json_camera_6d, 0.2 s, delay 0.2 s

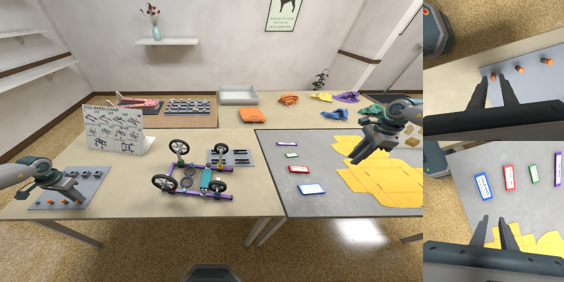R 650 82 645, 0 73 68, 37 -63 68, 27. L -651 283 690, 0 74 67, -99 -9 10, 30. Base. Head 0 43. Camera 709, 0 -73 -68
{"right": {"position": [0.650, 0.082, 0.645], "rotation": [-0.929, -0.252, 0.271, 0.370, -0.632, 0.681], "gripper": 0.027}, "left": {"position": [-0.651, 0.283, 0.690], "rotation": [-0.133, 0.668, -0.733, -0.991, -0.091, 0.096], "gripper": 0.030}, "base": [0.000, 0.000, 0.000], "head": [-0.002, 0.747]}

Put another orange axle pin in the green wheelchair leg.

{"right": {"position": [0.650, 0.082, 0.645], "rotation": [-0.929, -0.252, 0.270, 0.370, -0.632, 0.682], "gripper": 0.027}, "left": {"position": [-0.651, 0.283, 0.691], "rotation": [-0.133, 0.673, -0.728, -0.991, -0.092, 0.095], "gripper": 0.004}, "base": [0.000, 0.000, 0.000], "head": [-0.001, 0.747]}
